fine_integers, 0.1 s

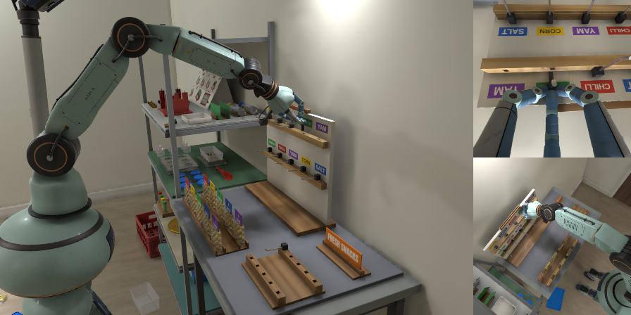R 746 -59 375, 76 5 -64, 31 85 42, 11, tips 0 -16 146, 13 8 147, 8 -5 130. Base. Camera 102 -1073 636, 35 88 -31, 92 -38 -4
74558,-5931,37491,5976,22133,3387,1106,0,-1568,14633,1342,840,14676,774,-475,13025,0,0,0

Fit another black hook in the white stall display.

74866,-5841,37394,6034,22103,3529,0,0,-1051,14396,792,132,14309,777,-475,12997,23,-1,0
